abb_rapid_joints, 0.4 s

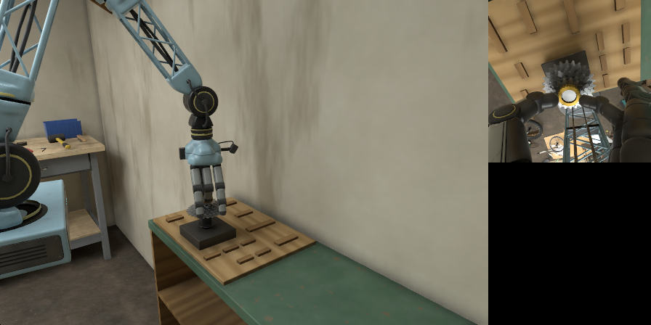R joints -23 17 -22 130 11 35 95, 531 30 139, 0 0 -100, -20 -98 0, 33, tips 0 -30 159, 30 95 176, 0 26 161, -30 95 176. Torso joints 542. Camera 205 -837 505, 45 85 -28, 88 -47 -2
MoveAbsJ [-23.5,16.8,-22.3,129.9,10.9,35.1,94.9], vmax, fine, tool0;
g_MoveTo 32.9;
Set_thumb [0.0,-30.4,158.5];
Set_index [30.3,94.9,176.4];
Set_middle [0.0,25.9,160.7];
Set_ring [-30.3,94.7,176.4];
Set_torso [542.2];

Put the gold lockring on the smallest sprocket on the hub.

MoveAbsJ [-32.1,18.1,-31.9,130.0,16.0,35.4,132.1], vmax, fine, tool0;
g_MoveTo 18.0;
Set_thumb [0.0,-20.4,154.2];
Set_index [30.3,94.5,176.6];
Set_middle [0.0,12.7,154.3];
